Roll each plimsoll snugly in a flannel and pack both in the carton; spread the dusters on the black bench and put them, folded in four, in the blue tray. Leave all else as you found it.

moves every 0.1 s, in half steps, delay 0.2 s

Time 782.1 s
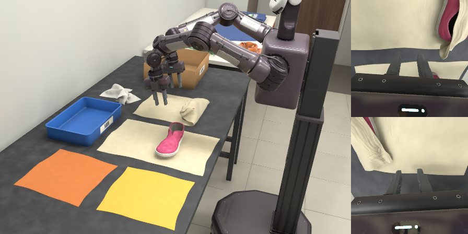C527 R516695721520598493407521529032e576600733 L499693661520598493593479470032e538598614

hold
hold
hold
hold
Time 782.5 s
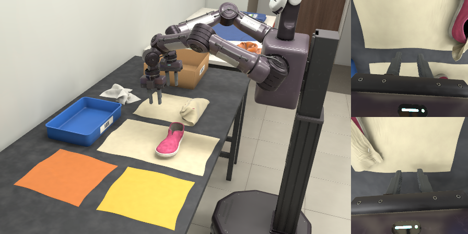C527 R512694723513599496406514530032e577600735 L493693662513599495594486470032e537599614

hold
L504498499
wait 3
R481510508501500504500 L479510508503500504500
R459520518502500508500e475544478 L455522519503500507500e491544540
R444530527504500511500 L440534526502500512500e494560552
R439536530505500513497 L436542529503500514497e496570556
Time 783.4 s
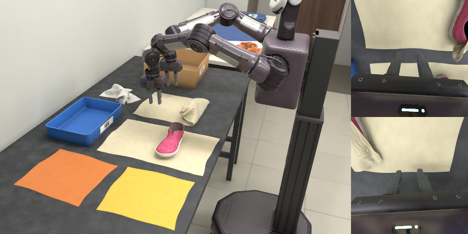C527 R511695723512599496406513530032e576602734 L492694663512599496594487470032e537600615

R446536525505500513500e476562472 L446540525505500513500e497568547
R459534518505500513500e481562477 L457536519505500513500e499560539
R472534514 L470536512e506560544
R481532510501500504500 L481534506501500504500e513558546
